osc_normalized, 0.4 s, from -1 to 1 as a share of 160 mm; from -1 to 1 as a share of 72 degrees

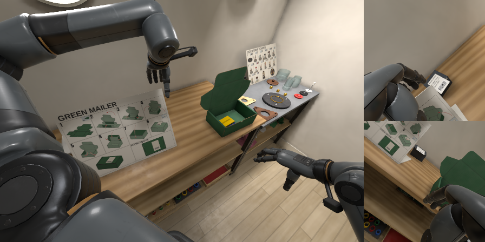R 469 -137 927, 5 13 -99, 50 85 14, 96, tips 17 -13 122, 29 106 123, 6 107 125, -18 108 121. L 506 335 1118, 2 2 -100, -62 -79 -3, 96, tips 16 9 122, 29 -103 125, 6 -103 124, -18 -103 121. Base. Head 29 45. Camera 122 39 1401, 62 34 -70, 48 -88 0

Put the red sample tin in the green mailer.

[0.000, 0.000, 0.000, 0.000, 0.000, 0.000, -1.00, 0.000, 0.000, 0.000, 0.000, 0.000, 0.000, 0.000, 0.000, 0.000, 0.000, 0.000, 0.000, -0.051, 0.239, -0.001, 0.000, 0.000, 0.014, -0.99, 0.000, 0.000, 0.000, 0.000, 0.000, 0.000, 0.000, 0.000, 0.000, 0.000, 0.000, 0.000, 0.000, 0.000, -0.001, 0.000, 0.000]
